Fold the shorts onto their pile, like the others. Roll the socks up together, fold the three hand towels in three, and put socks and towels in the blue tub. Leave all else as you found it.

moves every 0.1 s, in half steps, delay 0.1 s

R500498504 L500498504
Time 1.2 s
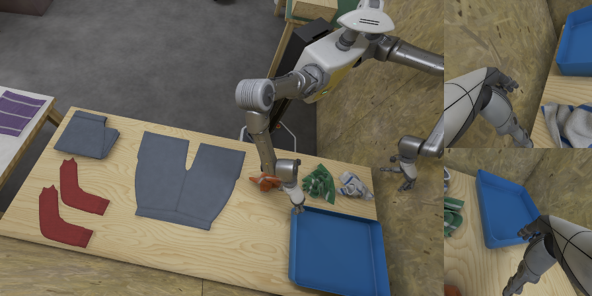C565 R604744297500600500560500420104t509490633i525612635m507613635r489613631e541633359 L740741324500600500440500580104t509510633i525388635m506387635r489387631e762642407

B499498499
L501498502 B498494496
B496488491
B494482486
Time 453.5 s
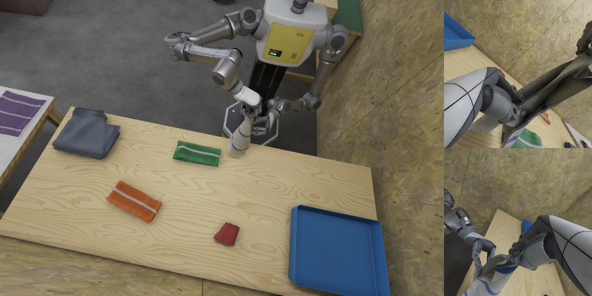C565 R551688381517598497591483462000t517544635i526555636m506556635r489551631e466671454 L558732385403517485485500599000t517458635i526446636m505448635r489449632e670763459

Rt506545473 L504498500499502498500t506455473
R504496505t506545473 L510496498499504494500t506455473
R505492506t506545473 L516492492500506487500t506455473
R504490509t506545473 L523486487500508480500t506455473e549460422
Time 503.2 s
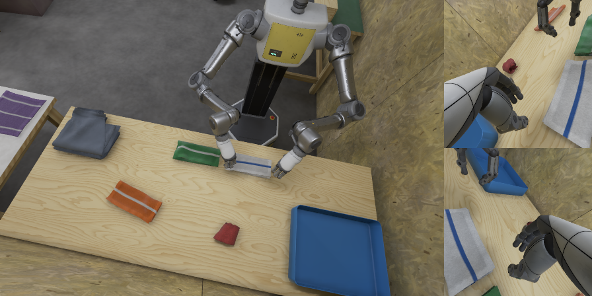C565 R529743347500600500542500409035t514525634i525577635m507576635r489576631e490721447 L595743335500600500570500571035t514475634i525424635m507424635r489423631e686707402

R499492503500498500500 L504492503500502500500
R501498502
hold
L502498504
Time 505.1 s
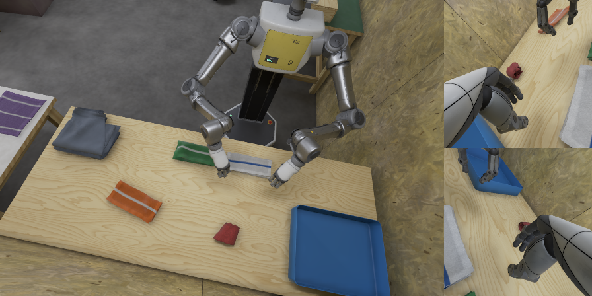C565 R521742332500600500543500410035t514525634i525577635m507576635r489576631e482721431 L588742320500600500571500571035t514475634i525424635m507424635r489423631e679707387

B548484500
B550484500
B552483500
B553482500
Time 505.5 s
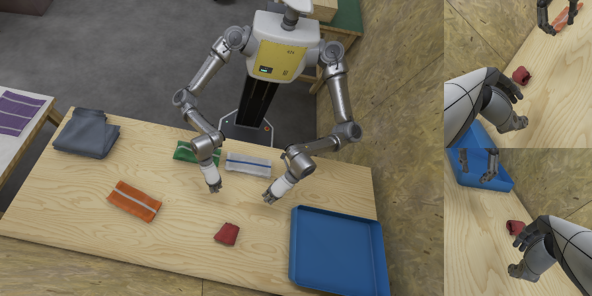C565 R510742310500600500543500410035t514525634i525577635m507576635r489576631e469721407 L577742299500600500571500571035t514475634i525424635m507424635r489423631e667707362

B552482500
B551483500
B550484500
B547485500
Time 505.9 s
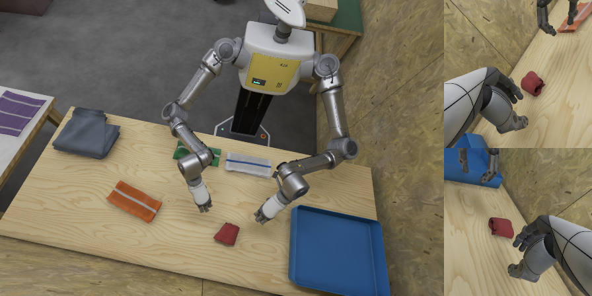C565 R501742292500600500543500410035t514525634i525577635m507576635r489576631e461721392 L568742280500600500571500571035t514475634i525424635m507424635r489423631e659707347

B544486500
B540487500
B535488500
B530489500
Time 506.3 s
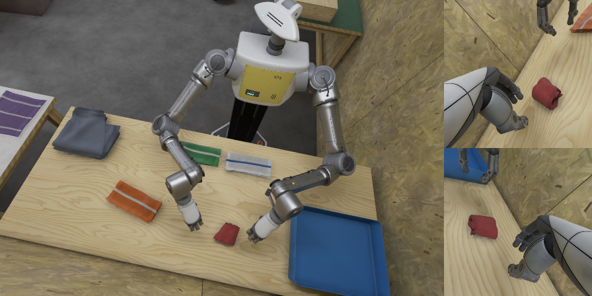C565 R492742274500600500543500410035t514525634i525577635m507576635r489576631e452721374 L559742262500600500571500571035t514475634i525424635m507424635r489423631e650707329

B525491500
B519494500
B513496500
B507498500
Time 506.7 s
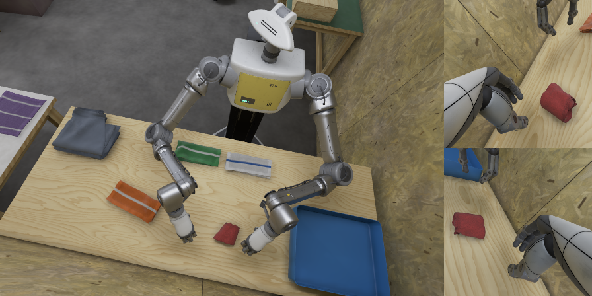C565 R486742263500600500543500410035t514525634i525577635m507576635r489576631e447721364 L553742252500600500571500571035t514475634i525424635m507424635r489423631e645707319

hold
hold
hold
hold
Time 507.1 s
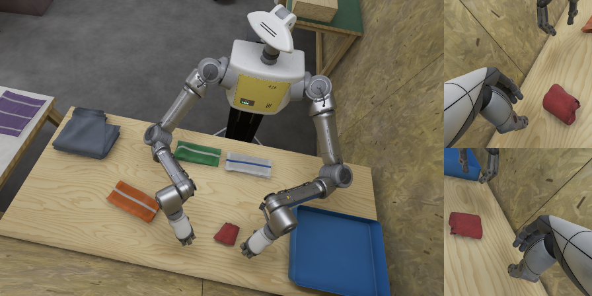C565 R486742262500600500543500410035t514525634i525577635m507576635r489576631e446721362 L553742251500600500571500571035t514475634i525424635m507424635r489423631e644707317

hold
hold
hold
L502498504
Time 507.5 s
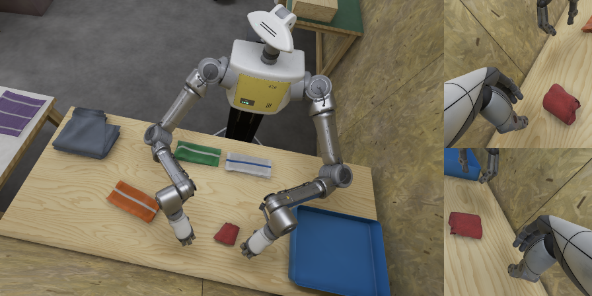C565 R486742262500600500543500410035t514525634i525577635m507576635r489576631e446721362 L553742250500600500571500571035t514475634i525424635m507424635r489423631e644707317

L500500504500506500500t499504500i500496500m500496500r500496500
L496504506500514500500t499507500i500492500m500493500r500493500
L494508510500524500500t498510500i500490500m500490500r500490500
L493512512500530500500t498511500i500489500m500489500r500489500
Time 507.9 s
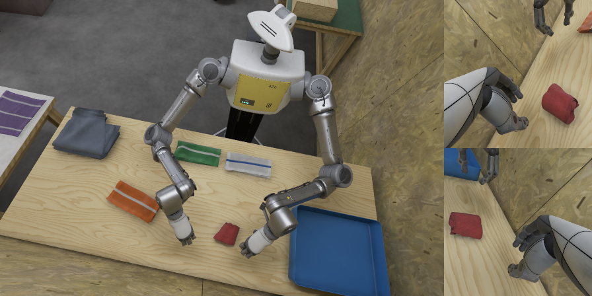C565 R486742262500600500543500410035t514525634i525577635m507576635r489576631e446721362 L552743251500600500574500567041t514478634i525420635m507420635r489420631e644706317

L491512513500532500500t498511500i500489500m500489500r500489500
L491510513500532500500t498511500i500489500m500489500r500489500
L489510514501534502500t498511499i500489500m500489500r500489500
L491512513501534502500t498511499i500489500m500489500r500489500
